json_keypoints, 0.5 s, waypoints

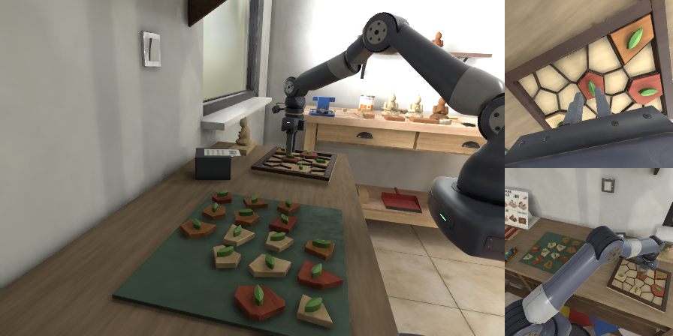R 573 -346 62, 0 0 -100, -19 -98 0, 24. Base. Camera 424 788 344, 24 -92 -30, -96 -26 5
{"arm": {"points": [573.0, -345.8, 182.1, 577.2, -324.2, 62.1, 568.7, -367.4, 62.1]}, "base": [0.0, 0.0, 0.000]}

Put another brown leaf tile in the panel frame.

{"arm": {"points": [580.3, -189.9, 205.3, 579.8, -167.4, 85.3, 580.4, -211.5, 85.2]}}
